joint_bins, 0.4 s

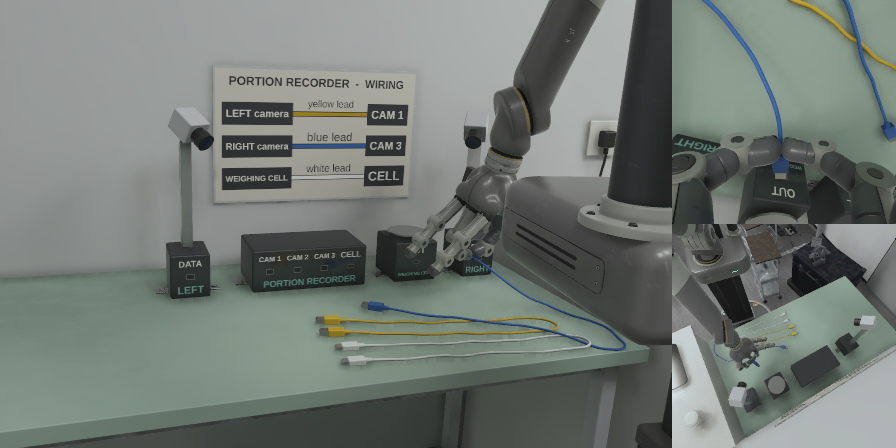R joints 19 39 20 119 -12 14 -118, 571 29 881, 20 16 -97, -47 88 5, 0, tips 0 -15 157, 30 121 160, 0 7 160, -30 122 159. Torso joints 827. Camera -496 476 1225, 95 -18 -25, -17 -98 4

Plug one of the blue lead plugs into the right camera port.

121 150 96 100 155 128 150 1 128 128 128 128 128 128 128 128 128 128 128 128 128
